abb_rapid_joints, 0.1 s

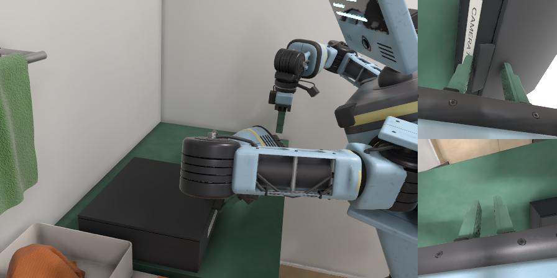R joints 134 37 -91 119 -74 91 -116, 410 -126 214, 0 1 -100, -31 95 1, 20. L joints 124 41 -113 138 45 -93 29, 452 196 95, 60 20 -77, 73 24 63, 43. Torso joints 394. Base. Camera 74 925 629, 45 -80 -40, -86 -51 6
T_ROB_R: MoveAbsJ [134.2,36.7,-90.6,118.7,-74.1,91.4,-115.9], vmax, fine, tool0;
T_ROB_R: g_MoveTo 20.2;
T_ROB_L: MoveAbsJ [124.3,41.2,-112.5,137.9,44.5,-92.8,29.5], vmax, fine, tool0;
T_ROB_L: g_MoveTo 43.4;
Set_torso [394.0];
Set_base [0.0,0.0,0.0];

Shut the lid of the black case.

T_ROB_L: MoveAbsJ [124.5,41.1,-112.2,138.0,45.3,-93.0,29.4], vmax, fine, tool0;
T_ROB_L: g_MoveTo 43.2;
Set_base [0.2,0.0,0.0];
